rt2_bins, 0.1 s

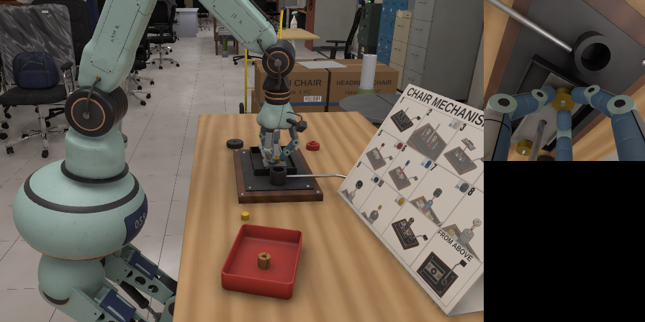R 393 58 910, -2 9 -100, -97 -23 0, 21, tips 0 -20 146, 15 9 146, -16 9 146. Base. Camera 454 -907 1304, -14 91 -39, 99 15 0

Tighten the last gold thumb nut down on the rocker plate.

0 128 128 128 128 128 128 244 128 125 130 132 130 130 125 131 130 128 128 128
